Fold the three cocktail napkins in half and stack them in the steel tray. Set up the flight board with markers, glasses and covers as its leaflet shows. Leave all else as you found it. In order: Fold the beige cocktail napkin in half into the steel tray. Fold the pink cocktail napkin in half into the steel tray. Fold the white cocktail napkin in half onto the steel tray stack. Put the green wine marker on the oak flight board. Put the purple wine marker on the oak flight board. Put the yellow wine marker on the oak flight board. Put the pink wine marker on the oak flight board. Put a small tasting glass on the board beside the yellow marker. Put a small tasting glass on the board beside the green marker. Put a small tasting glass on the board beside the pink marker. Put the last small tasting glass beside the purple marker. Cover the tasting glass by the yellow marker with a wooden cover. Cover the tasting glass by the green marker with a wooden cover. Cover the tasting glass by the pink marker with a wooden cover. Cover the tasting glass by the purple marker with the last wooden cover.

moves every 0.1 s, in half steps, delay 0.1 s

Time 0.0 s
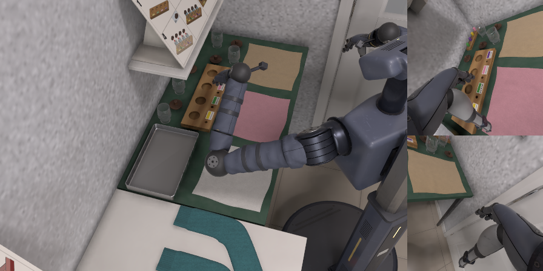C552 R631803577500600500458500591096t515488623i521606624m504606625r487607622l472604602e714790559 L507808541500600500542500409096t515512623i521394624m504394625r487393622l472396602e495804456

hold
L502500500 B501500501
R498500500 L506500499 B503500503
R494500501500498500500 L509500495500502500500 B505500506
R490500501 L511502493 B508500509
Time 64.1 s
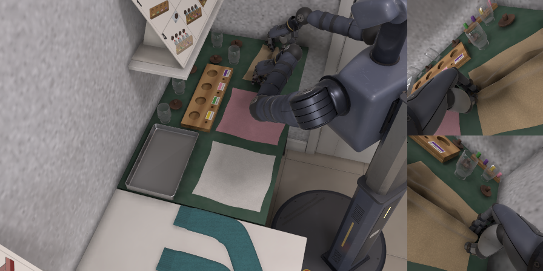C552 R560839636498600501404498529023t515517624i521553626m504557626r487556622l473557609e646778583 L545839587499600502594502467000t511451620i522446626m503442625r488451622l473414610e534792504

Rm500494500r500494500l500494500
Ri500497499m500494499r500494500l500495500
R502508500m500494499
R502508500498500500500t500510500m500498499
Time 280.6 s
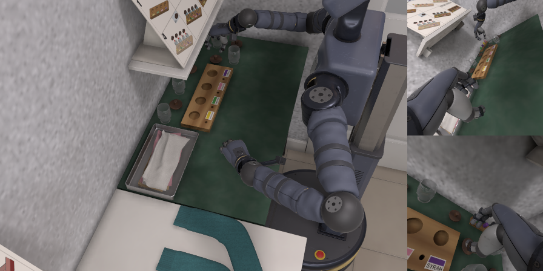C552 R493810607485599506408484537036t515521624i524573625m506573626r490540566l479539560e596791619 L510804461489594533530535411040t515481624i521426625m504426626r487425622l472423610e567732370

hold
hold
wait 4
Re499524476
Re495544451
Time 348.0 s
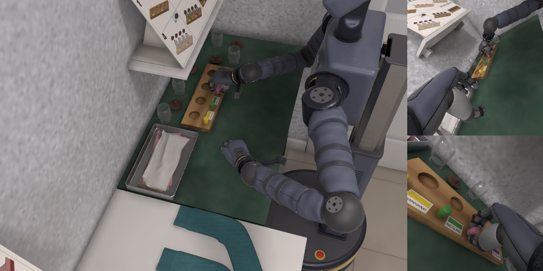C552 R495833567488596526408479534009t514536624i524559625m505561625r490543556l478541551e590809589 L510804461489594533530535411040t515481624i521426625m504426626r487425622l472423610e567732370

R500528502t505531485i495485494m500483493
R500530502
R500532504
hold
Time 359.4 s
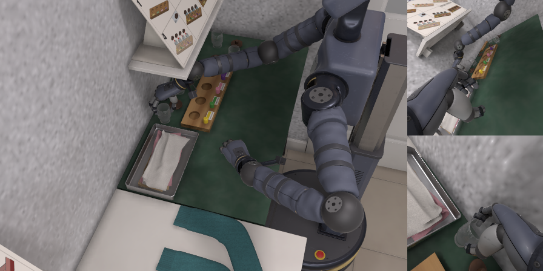C552 R440828537483598497403483481045t515516624i523576625m506575625r490540559l479540553e546790575 L510804461489594533530535411040t515481624i521426625m504426626r487425622l472423610e567732370

R502496500
R500492500
R500486500r500501499l500501499
R500482500
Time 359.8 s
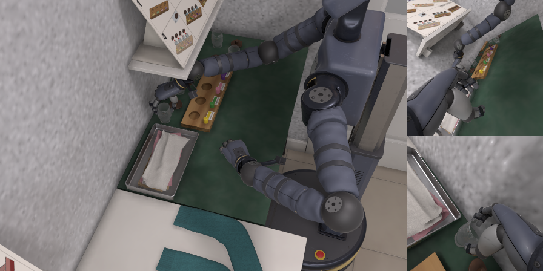C552 R441827537483598497403483481045t515516624i523576625m506575625r490541557l478541551e546790575 L510804461489594533530535411040t515481624i521426625m504426626r487425622l472423610e567732370

R500480500
R500476500
R502476500
R502478500
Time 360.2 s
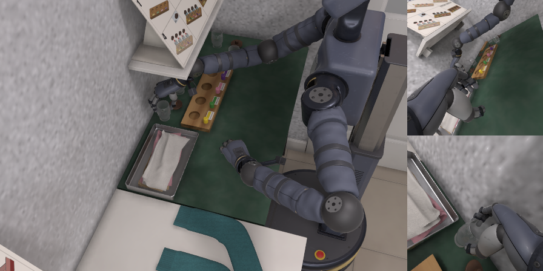C552 R441823537483598497403483481045t515516624i523576625m506575625r490542556l478542551e545789575 L510804461489594533530535411040t515481624i521426625m504426626r487425622l472423610e567732370

R500480500
R500484502
R500488500
hold
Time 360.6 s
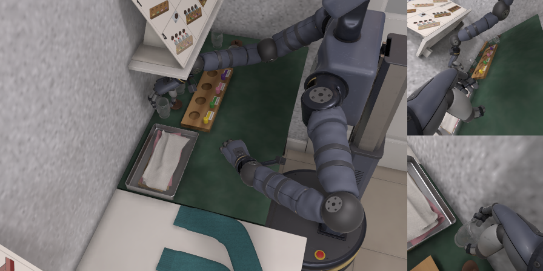C552 R441819537483598497403483481045t515516624i523576625m506575625r490542556l478542551e544788576 L510804461489594533530535411040t515481624i521426625m504426626r487425622l472423610e567732370

hold
hold
R508498501500502500500
R514498502500504500500
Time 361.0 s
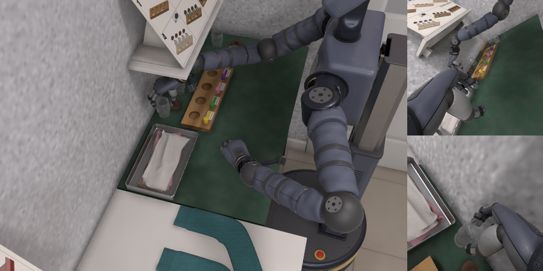C552 R441819537483598497403483481045t515516624i523576625m506575625r490542556l478542551e544788576 L510804461489594533530535411040t515481624i521426625m504426626r487425622l472423610e567732370

R522500502500506500500
R530498501500508500500e519514512
R540500500500510500500
R544498501500512500500
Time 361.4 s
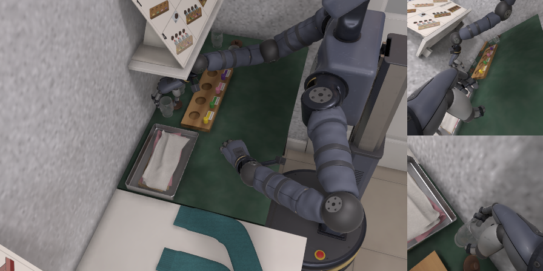C552 R445819537483598498403483486045t515516624i523576625m506575625r490542556l478542551e547791578 L510804461489594533530535411040t515481624i521426625m504426626r487425622l472423610e567732370

R546500501500512498500
R546498501500512498500
R546500499500512500500
R546500501500512500500
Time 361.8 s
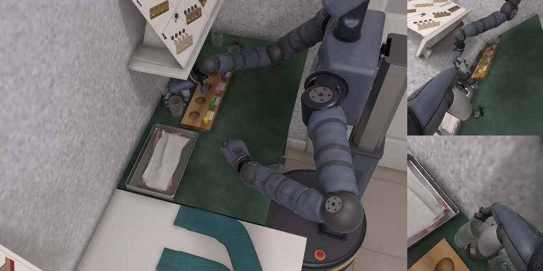C552 R455818537483599499402483494045t515516624i523576625m506575625r490542556l478542551e554796579 L510804461489594533530535411040t515481624i521426625m504426626r487425622l472423610e567732370

R548500501500512500500
R546500501500512500500
R540504498500510498500
R532506500500506498500
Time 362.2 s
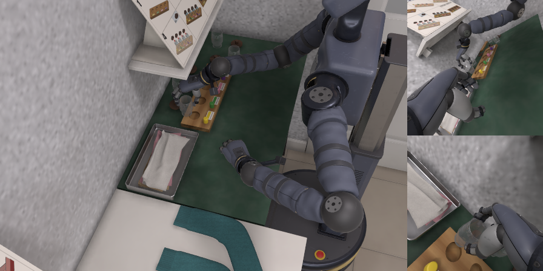C552 R465818537482598500402482503045t515516624i523576625m506575625r490542556l478542551e561801580 L510804461489594533530535411040t515481624i521426625m504426626r487425622l472423610e567732370

R522508500
R514506500
R508502499
hold
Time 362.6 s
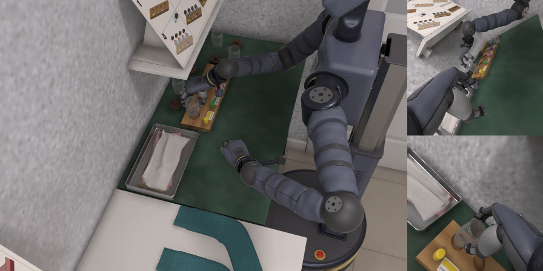C552 R470820537483599501402483506045t515516624i523576625m506575625r490542556l478542551e565803580 L510804461489594533530535411040t515481624i521426625m504426626r487425622l472423610e567732370

R500500500
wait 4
R500500500
R500502500
R500504500
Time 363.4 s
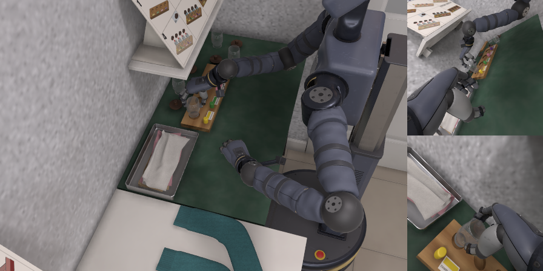C552 R470820537483599501402483506045t515516624i523576625m506575625r490542556l478542551e565803580 L510804461489594533530535411040t515481624i521426625m504426626r487425622l472423610e567732370

R500506500
R500508498
R500508498
R500508500
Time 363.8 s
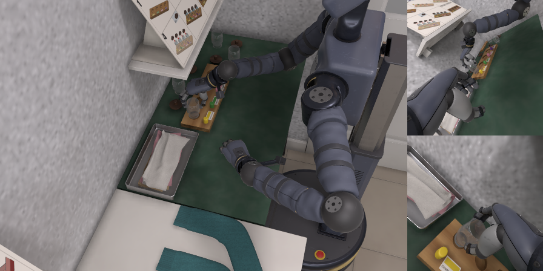C552 R470822537483599501402483506045t515516624i523576625m506575625r490542556l478542551e565804580 L510804461489594533530535411040t515481624i521426625m504426626r487425622l472423610e567732370

R502508500
R502510500
R500510500
R500508500
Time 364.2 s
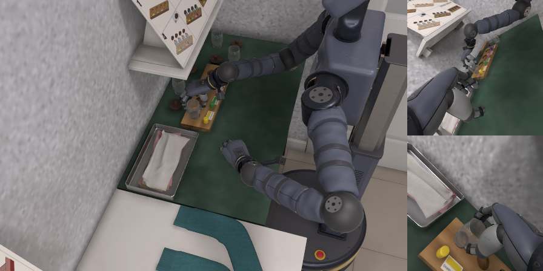C552 R470824537483599501402483506045t515516624i523576625m506575625r490542556l478542551e566804579 L510804461489594533530535411040t515481624i521426625m504426626r487425622l472423610e567732370

R500508500
R502506500
R502506500
hold
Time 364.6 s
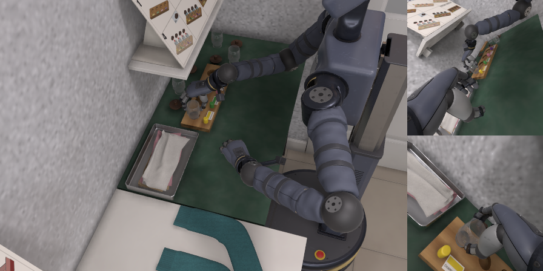C552 R470825537483599501402483506045t515516624i523576625m506575625r490542556l478542551e567804579 L510804461489594533530535411040t515481624i521426625m504426626r487425622l472423610e567732370

hold
R500506500
hold
R500500500
hold
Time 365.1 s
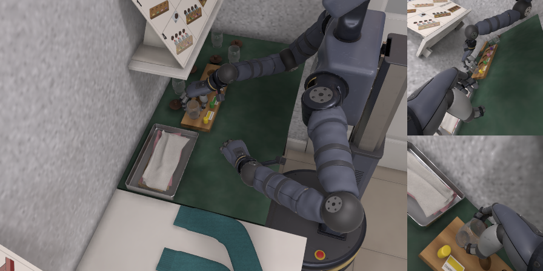C552 R470825537483598501402483506045t515516624i524576625m506576625r490542556l478542551e567804579 L510804461489594533530535411040t515481624i521426625m504426626r487425622l472423610e567732370

hold
hold
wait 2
Rt501514498i500494500m500493499r499501500
Rt500506500i500497500m500497500
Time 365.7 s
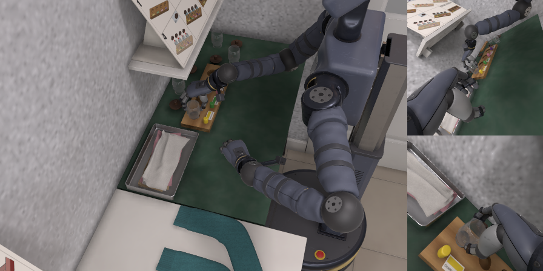C552 R470825537483599501402483506045t515516624i524576625m506575625r490542556l478542551e567804579 L510804461489594533530535411040t515481624i521426625m504426626r487425622l472423610e567732370

Rt500499500i500501500m500501500r500499500
Rt500498500i500502500m500501500r501499500
Rt500497500i500503500m500503500
Rt500496500i500504500m500504500
Rt500493500i500507500m500509500r500499502l500499501
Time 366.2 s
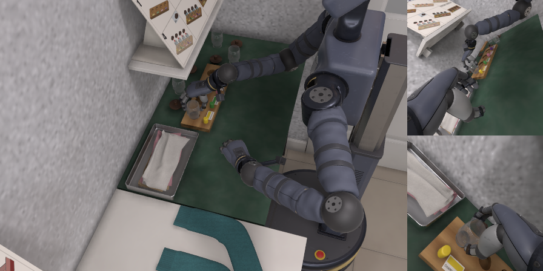C552 R470825537483599501402483506049t515514624i524579626m506578625r491542556l478542551e567804579 L510804461489594533530535411040t515481624i521426625m504426626r487425622l472423610e567732370

Rt500495500m500507500r499499506l501498505
Rl500498504
Rl501498504
Rr500500502l500499504
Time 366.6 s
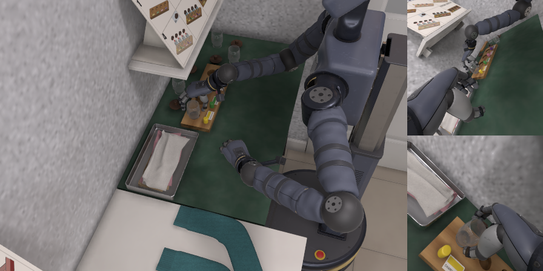C552 R470825537483599501402483506062t515508625i524585626m506586625r490541561l479540554e567804579 L510804461489594533530535411040t515481624i521426625m504426626r487425622l472423610e567732370

Rr500500502
Rr500500502
Rr500500502l501500502
Rr500500502
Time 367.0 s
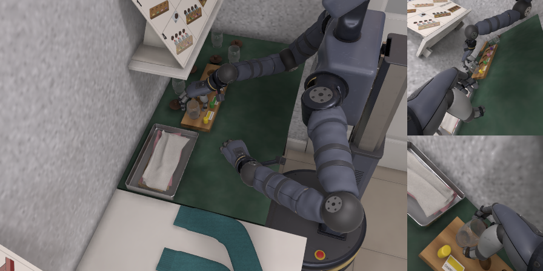C552 R470825537483599501402483506063t515507624i524585626m506586625r490541565l479539559e567804579 L510804461489594533530535411040t515481624i521426625m504426626r487425622l472423610e567732370

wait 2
R502490500
R502480500
R500470502
R500460502
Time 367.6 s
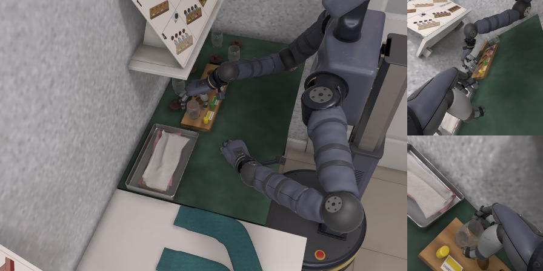C552 R470823537483599501402483506063t515507624i524585626m506586625r490541566l479539560e566804579 L510804461489594533530535411040t515481624i521426625m504426626r487425622l472423610e567732370

R497450508e478482514
R492450517e470470533
R484470536e479472542
R478492554e494482540
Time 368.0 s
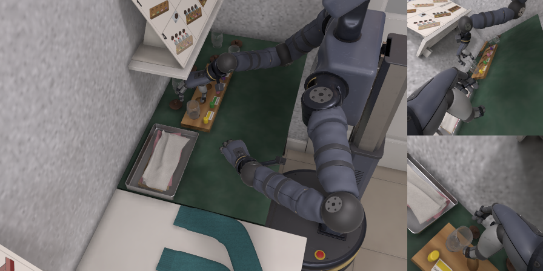C552 R469813539483598501402483506063t515507624i524585626m506586625r490541566l479539560e562800583 L510804461489594533530535411040t515481624i521426625m504426626r487425622l472423610e567731370

R475502560500498500500
R475500560
R475502560e506494517
R475502560
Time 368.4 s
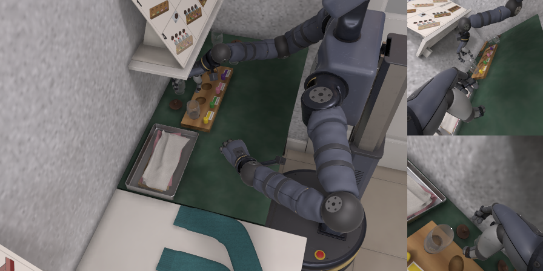C552 R464813552483599501402483505063t515507624i524585626m506586625r490541566l479539560e561797590 L510804461489594533530535411040t515481624i521426625m504426626r487425622l472423610e567732370

R475504560
R475502562500498500500
R475504560
R475508558
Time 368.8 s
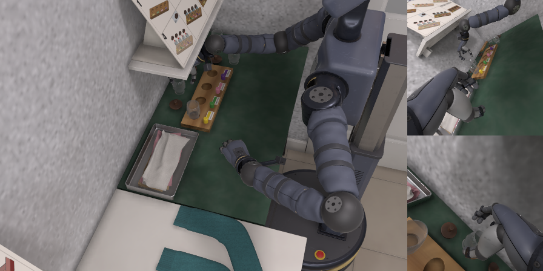C552 R458813565483599501402483504063t515507624i524585626m506586625r490541566l479539560e561795594 L510804461489594533530535411040t515481624i521426625m504426626r487425622l472423610e567731370

R479514548500500502500
R484516538
R491516529
R494510521
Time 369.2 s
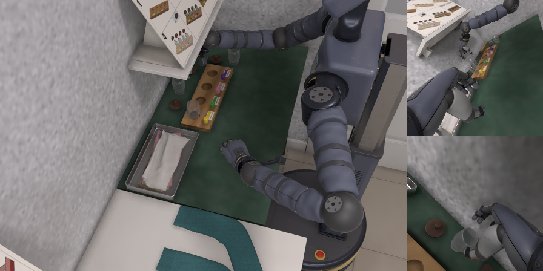C552 R454816575483598501402483504063t515507624i524585626m506586625r490541566l479539560e561792597 L510804461489594533530535411040t515481624i521426625m504426626r487425622l472423610e567731370

R497506510
hold
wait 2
R500500500
R500502500
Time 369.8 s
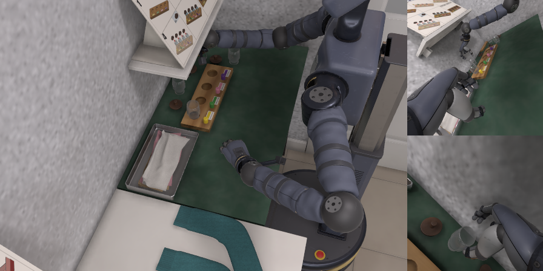C552 R453817576482598501402482504063t515507624i524585626m506586625r490541566l479539560e561792598 L510804461489594533530535411040t515481624i521426625m504426626r487425622l472423610e567731370

R500506500
R500510500
R500514500
R500518498
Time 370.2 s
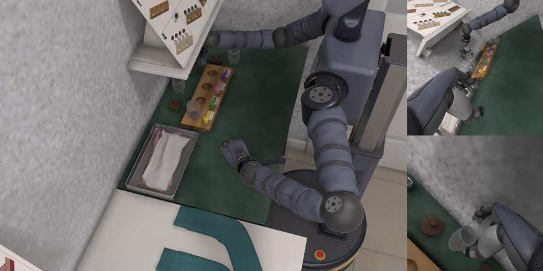C552 R453819577482598501402482504063t515507624i524585626m506586625r490541566l479539560e561792598 L510804461489594533530535411040t515481624i521426625m504426626r487425622l472423610e567731370

R500522498
R500522500
R500522500
R500522500
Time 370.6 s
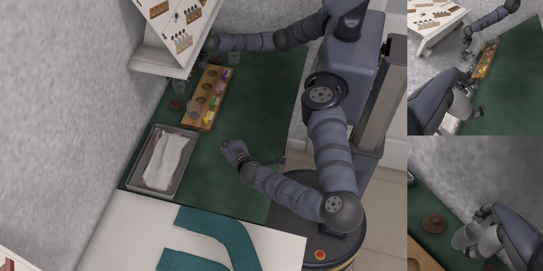C552 R453823576482598501402482504063t515507624i524585626m506586625r490541566l479539560e562794597 L510804461489594533530535411040t515481624i521426625m504426626r487425622l472423610e567731370

R500520500
R500516500
R502512500
hold
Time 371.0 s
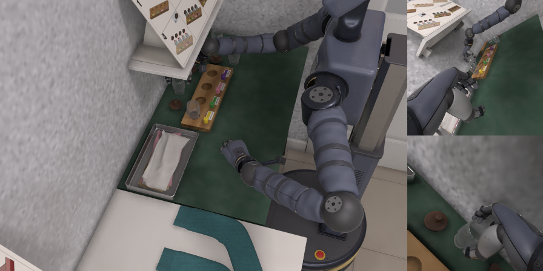C552 R453827576482598501402482504063t515507624i524585626m506586625r490541566l479539560e563795596 L510804461489594533530535411040t515481624i521426625m504426626r487425622l472423610e567731370

R500502502
hold
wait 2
Rt500505500i500496500m500495500
hold
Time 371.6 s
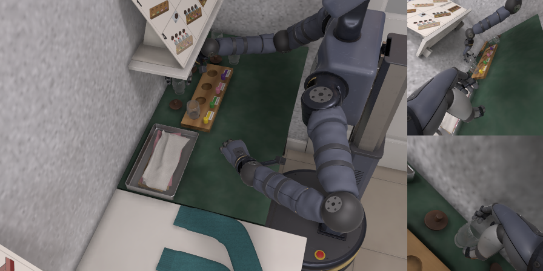C552 R453828576482598501402482504063t515508624i524585626m506586625r490541566l479539560e563795596 L510804461489594533530535411040t515481624i521426625m504426626r487425622l472423610e567731370

Ri500496500m500495500
Rt500504500i500495500m500495500
Rt500504500i500495500m500495500
Rt500504500i500495500m500495500
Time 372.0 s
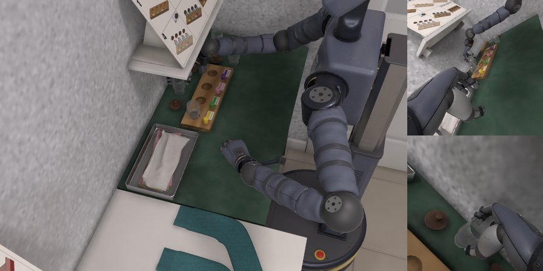C552 R453828576482598501402482504051t515513625i524580626m506579626r490541566l479539560e563795596 L510804461489594533530535411040t515481624i521426625m504426626r487425622l472423610e567731370

Rt500499500i500494500m500495500
Ri500494500m500499500
Rt500503499i500498499m500498499
Rt501512499i499498499m500497499r500500499l500501498
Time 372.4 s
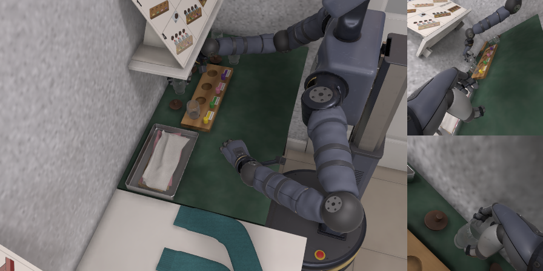C552 R453828576482598501402482504048t515512625i524574626m506576626r490541566l479539560e563795596 L510804461489594533530535411040t515481624i521426625m504426626r487425622l472423610e567731370

Rt501518498i499496499m500494498r500500497l500500497
Ri499494499m500493498
Ri499492499m500492498r500500497l501500497
Rr500500497
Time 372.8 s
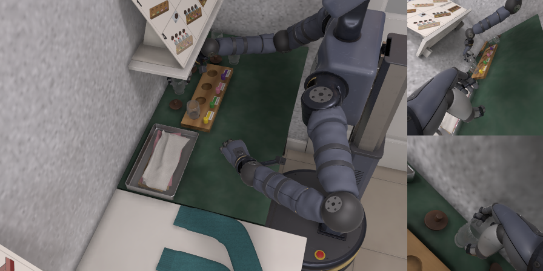C552 R453828576482598501402482504045t515515624i524576625m506576625r490541563l479539557e563795596 L510804461489594533530535411040t515481624i521426625m504426626r487425622l472423610e567731370

Rl501501498
Rt501515498r500500497l500500498
hold
Rr500501497l500500498
hold
R500498500
R500492500r500501498l500501499
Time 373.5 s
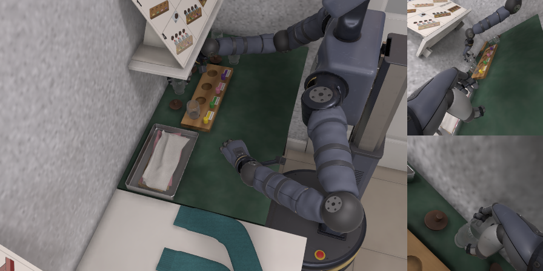C552 R453828576482598501402482504045t515515624i524575625m506576625r490541558l479540553e563795596 L510804461489594533530535411040t515481624i521426625m504426626r487425622l472423610e567731370

R500484500
R500476500
R502468500r499501499l500501499
R502462498
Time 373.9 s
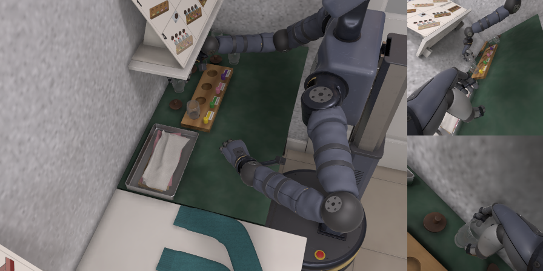C552 R453824576482598501402482504045t515515624i524575625m506575625r490542556l478541552e562794596 L510804461489594533530535411040t515481624i521426625m504426626r487425622l472423610e567731370

R509466493500500498500
R518476484
R527488479500502500500
R531496475
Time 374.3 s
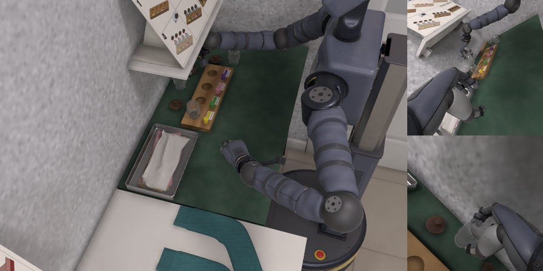C552 R456818574483599501402483504045t515515624i524575625m506575625r490543556l478541551e562793597 L510804461489594533530535411040t515481624i521426625m504426626r487425622l472423610e567731370

R531498473500502500500
R531498473
R531500471500502500500
R531500473
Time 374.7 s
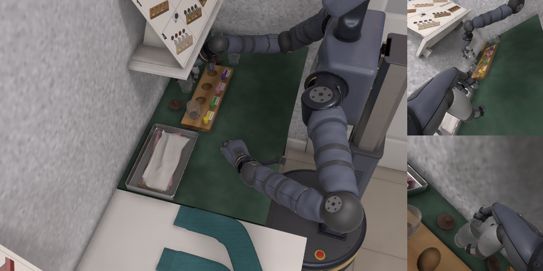C552 R463818569483598501402483505045t515515624i524575625m506575625r490543556l478541551e566797596 L510804461489594533530535411040t515481624i521426625m504426626r487425622l472423610e567731370

R531500473500502498500
R531500473498502498500e514510498
R531500473500502500500e514510498
R531500473500502500500e517512496
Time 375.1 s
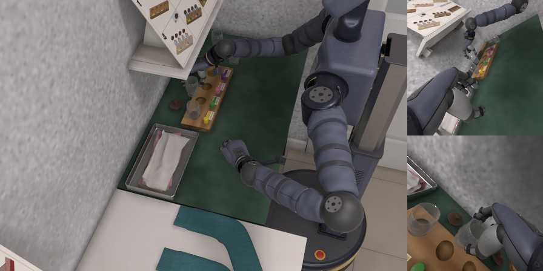C552 R469818563483599501402483507045t515515624i524575625m506575625r490543556l478541551e570799595 L510804461489594533530535411040t515481624i521426625m504426626r487425622l472423610e567732370

R529504477500502500500
R524506481
R520508486
R513508489
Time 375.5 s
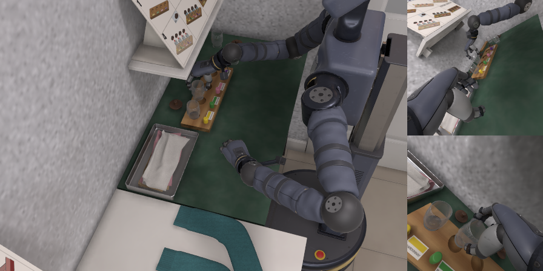C552 R475819558483598501402483508045t515515624i524575625m506575625r490543556l478541551e573802594 L510804461489594533530535411040t515481624i521426625m504426626r487425622l472423610e567732370

R507506495
hold
R502500500
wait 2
R500500500
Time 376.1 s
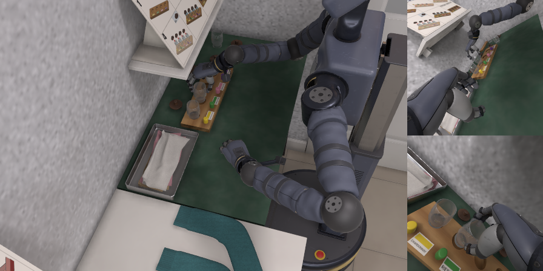C552 R477820557483599501402483508045t515515624i524575625m506575625r490543556l478541551e575803594 L510804461489594533530535411040t515481624i521426625m504426626r487425622l472423610e567732370

hold
R500502500
R500504500
R502508500
R502508500
R500508500
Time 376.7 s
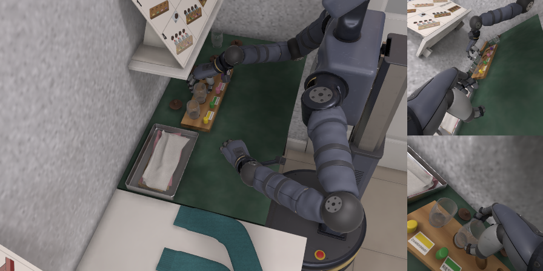C552 R477822557483599501402483508045t515515624i524575625m506575625r490543556l478541551e575803593 L510804461489594533530535411040t515481624i521426625m504426626r487425622l472423610e567732370

R500508500
R500508498
R500508500
R500508500
